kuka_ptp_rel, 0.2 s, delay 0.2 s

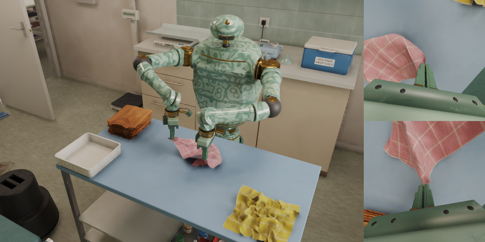R joints 108 23 -111 96 -110 84 -82, 500 -91 104, 5 0 -100, 78 62 4, 2. L joints 90 24 -85 77 -133 107 116, 575 127 106, 4 -1 -100, 99 13 3, 2. Torso joints 300. Base. Camera 1613 611 1001, -74 -43 -52, -49 87 -2

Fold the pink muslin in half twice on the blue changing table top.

R: PTP_REL {A1 2.70, A2 1.35, A3 0.38, A4 -0.70, A5 1.37, A6 1.60, A7 -4.06}
R: GRIP(1.5)
L: PTP_REL {A1 2.66, A2 1.31, A3 0.65, A4 1.89, A5 0.45, A6 2.56, A7 1.35}
L: GRIP(2.2)
